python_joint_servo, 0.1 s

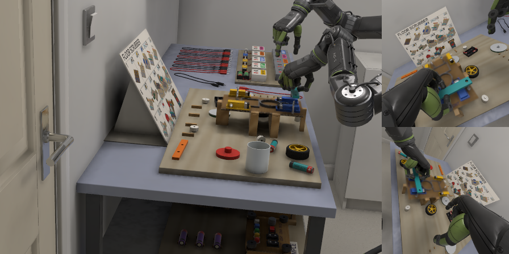R joints 65 57 -42 115 84 -83 6, 452 -205 1046, 0 0 -100, 71 70 0, 50, tips 15 3 125, 15 91 125, 6 44 74, -10 40 66, -22 39 59. L joints 62 24 -65 123 37 -98 84, 432 -2 962, 0 -24 -97, -100 0 0, 8, tips 18 -31 107, 18 -61 108, 6 -45 63, -10 -43 56, -22 -42 51. Torso joints 408. Base. Camera 598 1779 1453, 8 -94 -34, -99 -10 6
right.servo_j([1.128, 0.991, -0.736, 2.010, 1.459, -1.443, 0.113])
right.gripper.move(0.050)
right.move_thumb(0.015, 0.003, 0.125)
right.move_index(0.015, 0.091, 0.125)
right.move_middle(0.006, 0.044, 0.074)
right.move_ring(-0.010, 0.040, 0.066)
right.move_little(-0.022, 0.039, 0.059)
left.servo_j([1.087, 0.414, -1.130, 2.144, 0.647, -1.712, 1.465])
left.gripper.move(0.008)
left.move_thumb(0.018, -0.031, 0.107)
left.move_index(0.018, -0.061, 0.108)
left.move_middle(0.006, -0.045, 0.063)
left.move_ring(-0.010, -0.043, 0.056)
left.move_little(-0.022, -0.042, 0.051)
torso.move(0.408)
base.move(0.000, 0.000, 0.000)

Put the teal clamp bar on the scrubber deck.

right.servo_j([1.127, 0.992, -0.736, 2.012, 1.459, -1.442, 0.113])
right.move_thumb(0.015, 0.002, 0.124)
right.move_index(0.015, 0.092, 0.125)
right.move_middle(0.006, 0.043, 0.074)
right.move_little(-0.022, 0.039, 0.058)
left.servo_j([1.088, 0.416, -1.128, 2.142, 0.652, -1.705, 1.456])
left.gripper.move(0.000)
left.move_thumb(0.019, -0.038, 0.103)
left.move_index(0.020, -0.052, 0.104)
left.move_middle(0.006, -0.044, 0.063)
left.move_ring(-0.011, -0.044, 0.056)
